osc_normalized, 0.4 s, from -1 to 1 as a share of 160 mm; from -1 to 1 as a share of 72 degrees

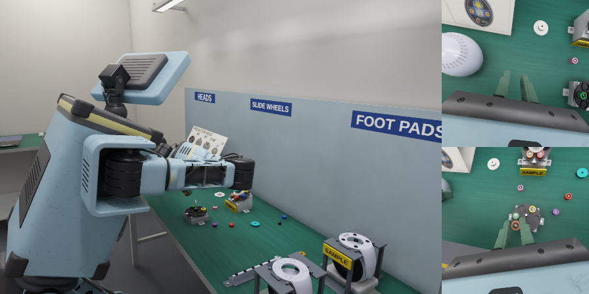R 375 31 124, 54 14 -83, 26 -96 0, 19. L 452 247 94, 49 -8 -87, -16 -99 0, 23. Base. Camera -129 -927 578, 56 79 -24, 82 -57 1

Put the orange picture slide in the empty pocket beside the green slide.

[-0.004, 0.001, -0.039, 0.001, 0.003, 0.000, 0.76, 0.000, 0.000, 0.000, 0.000, 0.000, 0.000, 0.59, 0.000, 0.000, 0.000]
